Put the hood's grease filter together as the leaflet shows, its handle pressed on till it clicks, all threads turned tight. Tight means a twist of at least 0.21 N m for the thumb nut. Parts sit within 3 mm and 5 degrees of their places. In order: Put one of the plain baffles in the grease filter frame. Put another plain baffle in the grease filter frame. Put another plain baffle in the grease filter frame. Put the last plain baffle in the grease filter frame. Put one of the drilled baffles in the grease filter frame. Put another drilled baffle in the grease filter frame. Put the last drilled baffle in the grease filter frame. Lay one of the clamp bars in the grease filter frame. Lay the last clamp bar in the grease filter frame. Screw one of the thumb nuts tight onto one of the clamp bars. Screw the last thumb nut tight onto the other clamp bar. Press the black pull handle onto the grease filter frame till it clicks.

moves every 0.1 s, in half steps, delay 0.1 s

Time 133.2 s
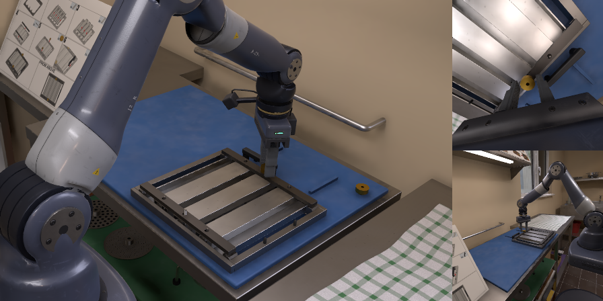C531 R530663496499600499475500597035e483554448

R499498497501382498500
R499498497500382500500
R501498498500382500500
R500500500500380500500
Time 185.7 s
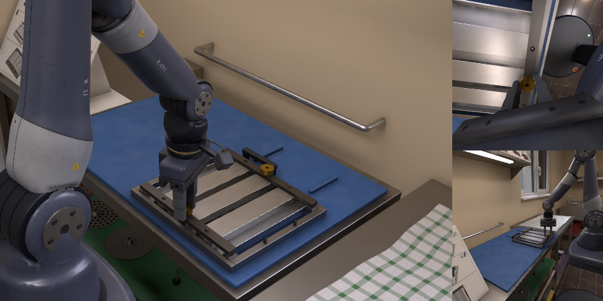C531 R490664460500600500467500406028e458537423

R499500497500496500500
hold
hold
R499500497500548500500
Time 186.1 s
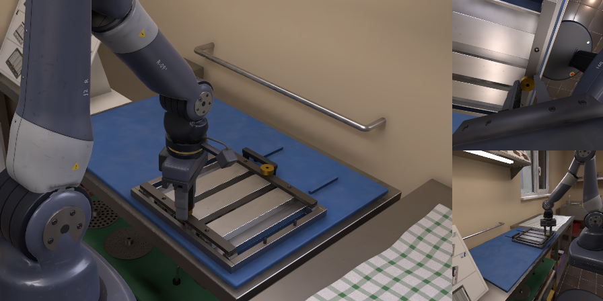C531 R490664460500600500471500404027e458537423

R499500497500594500500
R499500497500614500500
R499500497500616500500
R499500497500616500500
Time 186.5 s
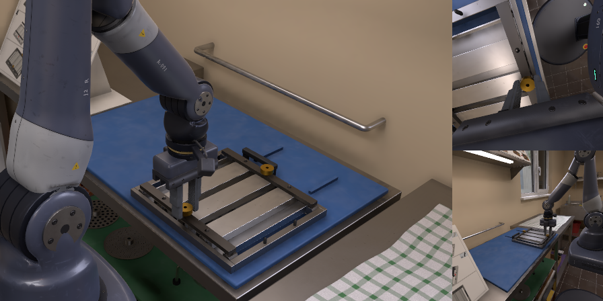C531 R490664460500600499419500441027e458537423

R499500497502614501500
R499500497502614501500
R499500497500614500500
R499500497500614500500
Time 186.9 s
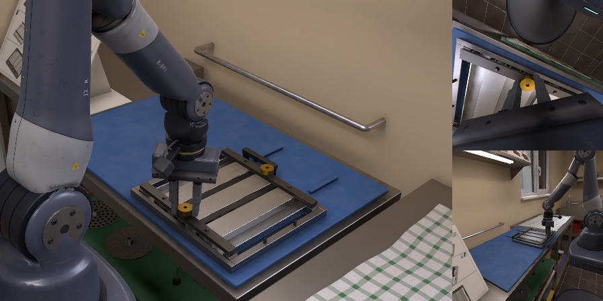C531 R490664460500600500405500531027e458537423

R499500497500614500500
R499500497500612500500
R499500497500612500500
R499500497502614501500
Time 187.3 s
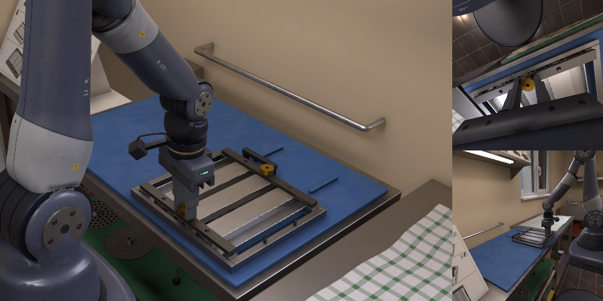C531 R490664460500600500450500587027e458537423

R499500497502612501500
R499500497500592500500
R499500497500572500500
R499500497500564500500
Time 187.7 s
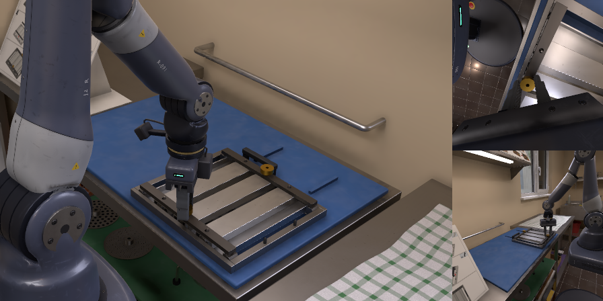C531 R490664460500600500521500598027e458537423

R499500497500562500500
R499500497502560501500
R501500498500558500500
R501500498500546500500
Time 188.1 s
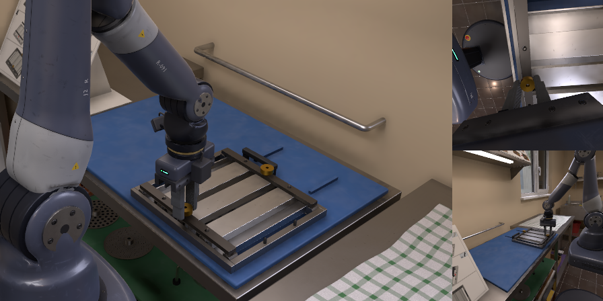C531 R490664460500600500562499578026e458537423

R499500497500530500500
R499500497500524500500
R499500497500522500500
R499500497500522500500
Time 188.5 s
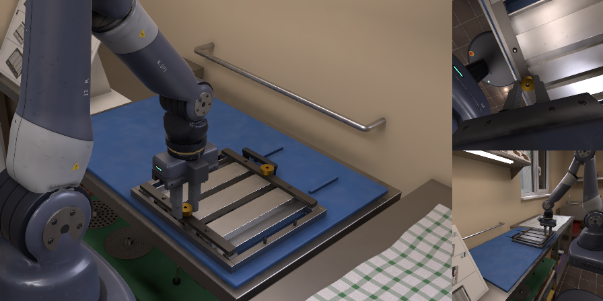C531 R490664460500600500578500563025e458537423

R499500497500522500500
R499500497500522500500
R501500498500496500500
hold
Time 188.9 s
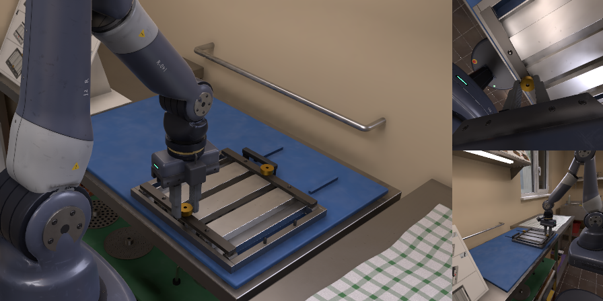C531 R490664460501600500585500552025e458537423

hold
R501500498500498500500
hold
R500500500500506500500
R500500500500546500500
R501500498500586500500
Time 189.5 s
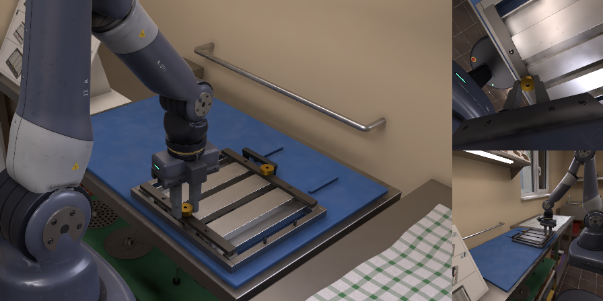C531 R490664460500600500583500555025e458537423

R501500498500568500500
R501500498500528500510
R500500500501508498508
hold
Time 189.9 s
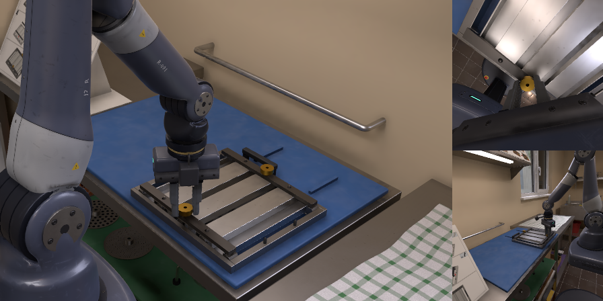C531 R490664460500600499598500518027e458537424

hold
hold
hold
R503476504504498502500
R511456514508494502500
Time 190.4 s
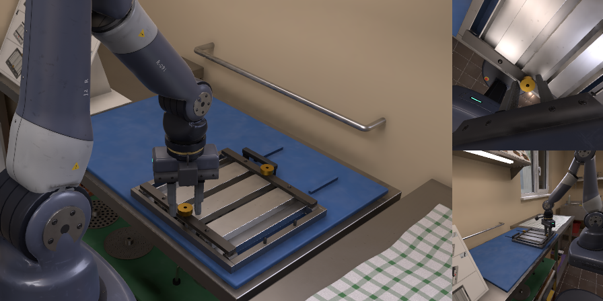C531 R490665460501600500599499517034e458537423

R531460546522486506500
R552480580535478510500
R566492598544472514500
R571494607548468516500
